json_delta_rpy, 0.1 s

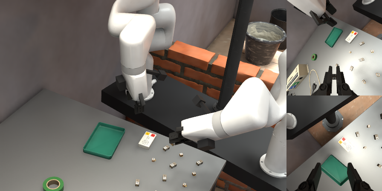R 431 -75 159, -18 -2 -98, 48 87 -11, 60. L 504 145 182, 15 -74 -66, -73 36 -58, 9. Camera 1427 665 1108, -65 -47 -60, -62 78 7

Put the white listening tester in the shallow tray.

{"right": {"position": {"x": 3.4, "y": 13.4, "z": -8.1}, "rotation": {"roll": 1.2, "pitch": 1.0, "yaw": 8.1}}, "left": {"position": {"x": 0.0, "y": -0.1, "z": 0.0}, "grip": 0.00}}
